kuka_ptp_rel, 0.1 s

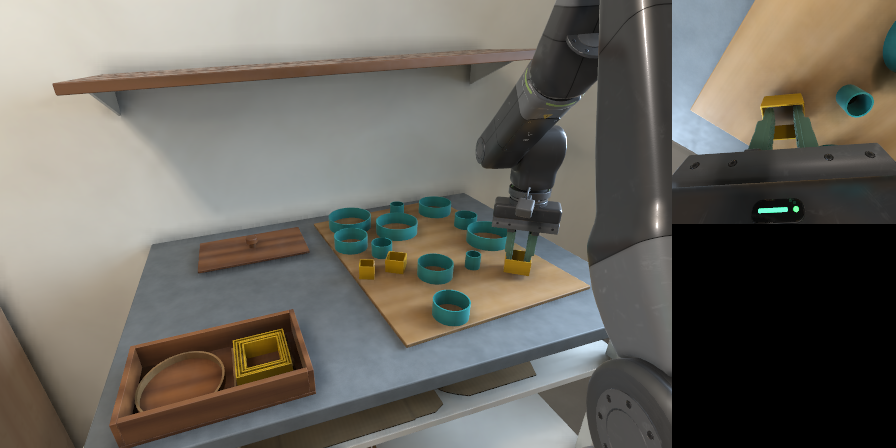R joints 18 38 92 0 50 23, 485 -206 36, 0 0 -100, 65 76 0, 22. Torso joints 437. Base. Camera -43 304 437, 88 -23 -42, -28 -96 -5

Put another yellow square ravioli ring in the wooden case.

PTP_REL {A1 -0.13, A2 -1.25, A3 -0.50, A4 0.01, A5 1.78, A6 -0.13}
GRIP(25.0)
